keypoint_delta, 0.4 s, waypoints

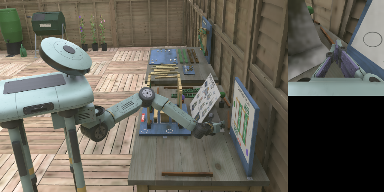R 451 894 1599, 70 23 68, 71 -17 -68, 0. Base. Camera 962, -2 39 92, 100 4 0

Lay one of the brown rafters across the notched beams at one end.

R533504541497502502504500496 B500500500
